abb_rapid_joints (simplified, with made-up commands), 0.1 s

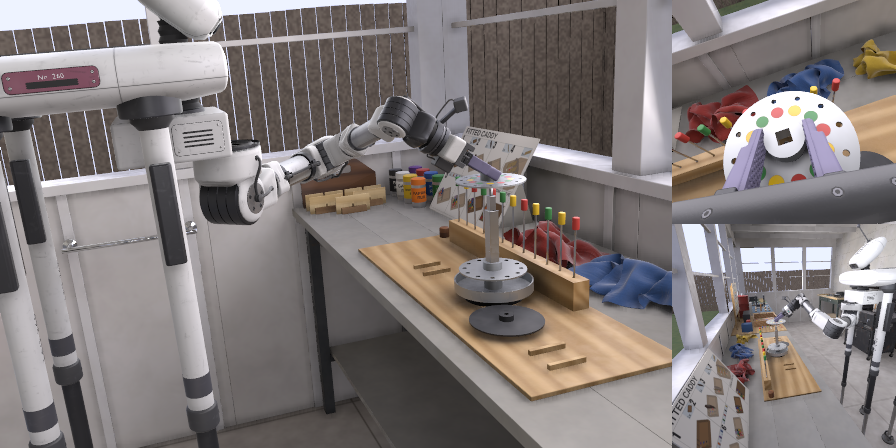R joints -49 90 67 131 127 89 -68, 746 -114 1119, 81 -12 -57, -15 -99 0, 39. Torso joints 638. Base. Camera 111 -1238 1376, 25 93 -26, 96 -28 -8
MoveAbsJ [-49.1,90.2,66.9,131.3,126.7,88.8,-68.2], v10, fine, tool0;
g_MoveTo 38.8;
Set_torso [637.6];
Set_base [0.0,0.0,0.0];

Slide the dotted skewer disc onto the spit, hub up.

MoveAbsJ [-49.8,88.8,69.5,132.7,129.8,87.8,-68.9], v150, fine, tool0;
g_MoveTo 30.1;
Set_base [-0.1,-0.2,0.0];
